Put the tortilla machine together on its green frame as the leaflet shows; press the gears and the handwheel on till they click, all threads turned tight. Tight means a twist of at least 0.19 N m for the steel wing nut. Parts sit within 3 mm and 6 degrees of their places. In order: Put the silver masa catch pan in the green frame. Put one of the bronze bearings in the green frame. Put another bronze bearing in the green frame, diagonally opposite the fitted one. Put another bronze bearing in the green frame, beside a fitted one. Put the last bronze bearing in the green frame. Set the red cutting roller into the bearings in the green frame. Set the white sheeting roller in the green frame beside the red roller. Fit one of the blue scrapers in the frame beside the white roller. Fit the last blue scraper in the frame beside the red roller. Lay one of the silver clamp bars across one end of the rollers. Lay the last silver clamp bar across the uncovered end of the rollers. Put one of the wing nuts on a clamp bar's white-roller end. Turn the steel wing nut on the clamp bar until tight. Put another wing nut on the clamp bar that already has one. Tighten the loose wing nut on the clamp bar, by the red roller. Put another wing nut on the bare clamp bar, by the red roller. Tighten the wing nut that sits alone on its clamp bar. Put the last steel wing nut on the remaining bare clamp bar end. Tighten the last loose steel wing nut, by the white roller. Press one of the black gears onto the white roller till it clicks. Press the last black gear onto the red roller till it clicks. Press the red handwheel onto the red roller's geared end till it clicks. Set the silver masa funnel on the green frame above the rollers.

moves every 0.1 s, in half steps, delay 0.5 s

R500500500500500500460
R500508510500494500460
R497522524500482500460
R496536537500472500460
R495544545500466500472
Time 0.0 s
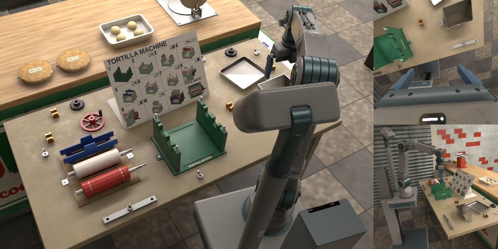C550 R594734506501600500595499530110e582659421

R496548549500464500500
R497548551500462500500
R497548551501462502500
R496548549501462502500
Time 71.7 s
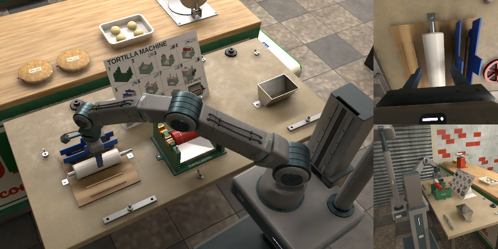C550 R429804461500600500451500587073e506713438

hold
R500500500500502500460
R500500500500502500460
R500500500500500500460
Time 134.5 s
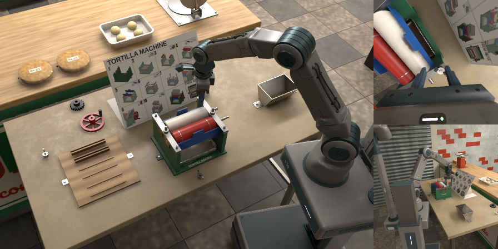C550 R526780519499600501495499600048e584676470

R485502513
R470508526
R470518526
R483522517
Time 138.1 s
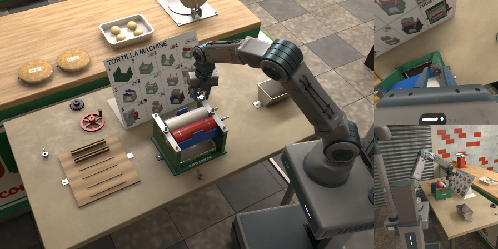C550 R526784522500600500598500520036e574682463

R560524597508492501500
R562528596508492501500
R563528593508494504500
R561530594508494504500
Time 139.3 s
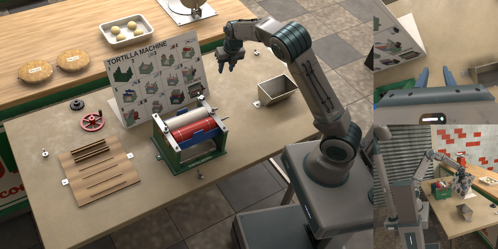C550 R554781563494599513595502531036e584681484

R561528594510494503500
R558528594510492503500
R560528592508492504500
R560528592508494504500
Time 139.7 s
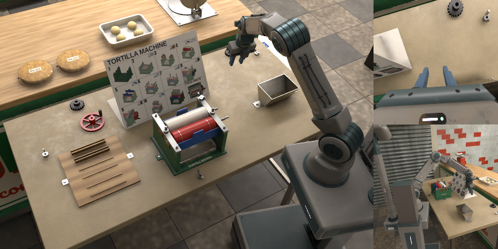C550 R567788583491598518593501536036e588687498

R560528592510494503500
R559530591510494503500
R556536588510494503500
R551544579508494504500
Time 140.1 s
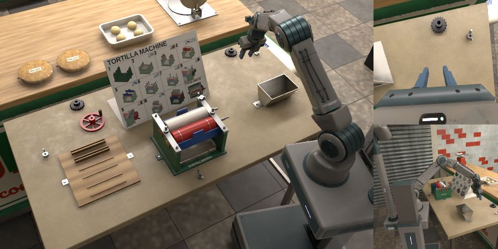C550 R580794603488596524591501541036e595695512

R533544555507494503500
R517538527506496501500
R504520509
R501508502
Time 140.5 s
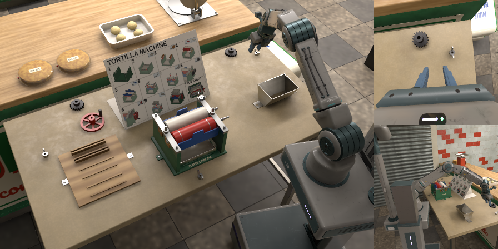C550 R594800622485595528589501546036e605707526

R500500500501500502500
hold
hold
hold
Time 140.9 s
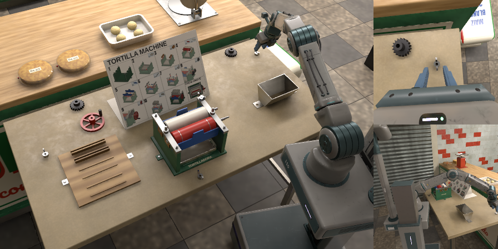C550 R602809634482593532587500549036e613720535

hold
hold
R498512504
R496524508
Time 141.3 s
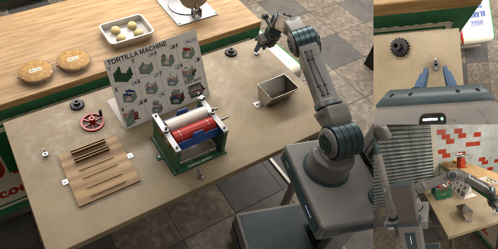C550 R602810635481593533587500549036e614720535

R494534509
R494532512
R494528509
R496522508
R498512504
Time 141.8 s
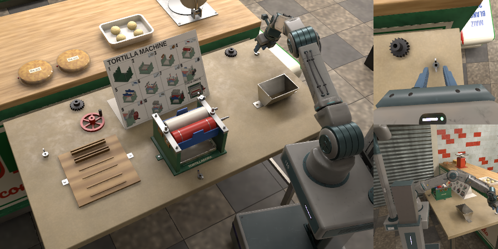C550 R602811635481593533587500549036e614721535

hold
hold
R500500500500502500464
hold
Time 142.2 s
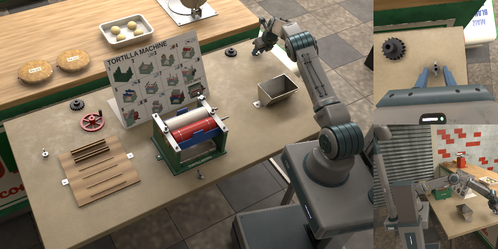C550 R600818637482593532587500549036e614728538

R500500500500500500500
hold
hold
hold
R500478500
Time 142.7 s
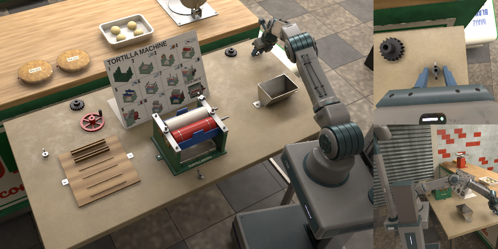C550 R600819638482593533587500549028e614730538

R498454494
R490438468
R480440441
R470450416e467398442
R470462401499500498500
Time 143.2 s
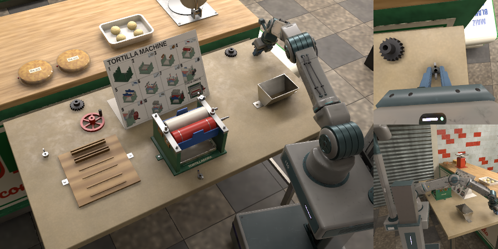C550 R600819638482593533587500549020e614730538

R468470395
R465472395
R465474395
R465474395
